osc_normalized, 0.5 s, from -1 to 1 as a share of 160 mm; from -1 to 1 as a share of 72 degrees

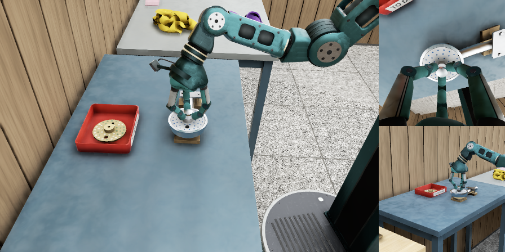R 582 -77 81, -1 0 -100, -90 -43 1, 20, tips 0 -18 152, 16 9 151, -16 9 152. Base. Camera 719 576 606, -16 -74 -65, -98 19 2

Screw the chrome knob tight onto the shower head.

[0.000, 0.000, 0.000, 0.001, -0.005, -0.077, 0.65, 0.000, -0.092, 0.029, 0.098, 0.056, 0.041, -0.104, 0.064, 0.047, 0.000, 0.000, 0.000]
